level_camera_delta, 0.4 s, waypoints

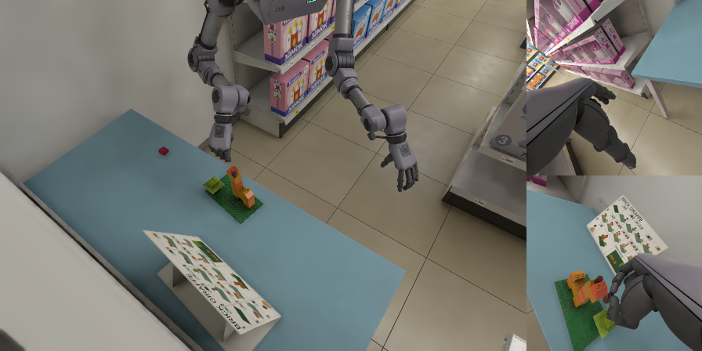R -164 908 795, -1 100 -1, -16 -1 -99, 0, tips 15 35 109, 21 53 110, 5 45 63, -12 43 56, -28 40 51. L 434 958 731, 0 100 0, -39 0 92, 96, tips 15 12 123, 26 -105 124, 5 -106 125, -16 -106 122, -40 -102 103. Base. Camera 1121, -3 79 61, 100 4 0

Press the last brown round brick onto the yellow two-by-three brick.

R535500466500485500501t501506497i500495497m500500501r500500500l500500500 L500500500500500500500 B500500500
